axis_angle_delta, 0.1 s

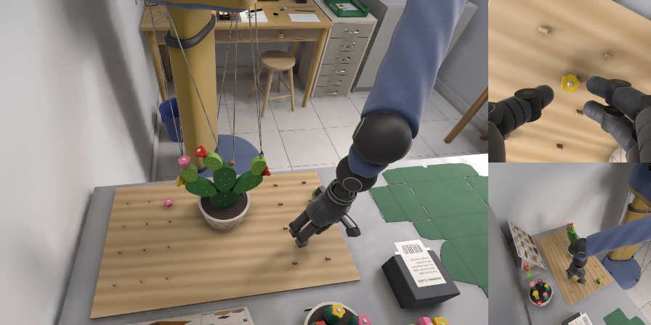R 515 -739 76, -12 -2 -99, -73 -68 10, 35, tips 0 -29 177, 15 28 179, -15 27 178. Base. Camera 411 -1127 740, -15 65 -75, 96 28 4

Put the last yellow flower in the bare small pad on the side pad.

position: -0.2 -0.1 -1.3; rotation: 0.14 -0.83 -0.54 7.4; gripper: 3.4; thumb: 0.0 0.0 0.0; index: 0.0 0.0 0.0; middle: 0.0 0.0 0.0
base: 0.0 0.0 0.0
